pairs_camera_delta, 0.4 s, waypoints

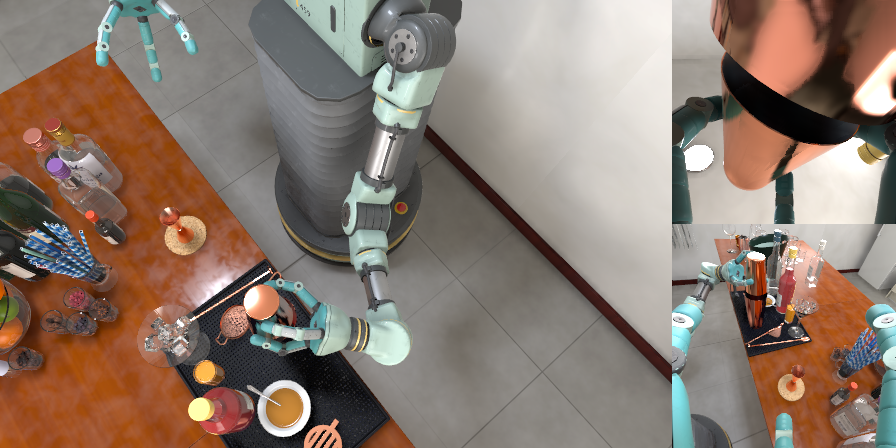R -320 -283 848, 21 98 4, -94 19 28, 142, tips 0 -82 147, 71 41 147, -71 41 147. L -121 163 848, -94 -23 -27, -33 80 49, 90, tips 0 53 147, 49 -28 147, -43 -24 146. Camera 1110, 0 -37 -93

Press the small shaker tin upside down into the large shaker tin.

R: position x=+1 y=+0 z=+0 | L: position x=+0 y=+1 z=+3 rotation rx=-0.2 ry=+0.0 rz=+0.0 grip=-15 thumb thumb_x=+1 thumb_y=-2 thumb_z=+0 index index_x=-13 index_y=+5 index_z=+0 middle middle_x=+7 middle_y=-1 middle_z=+0
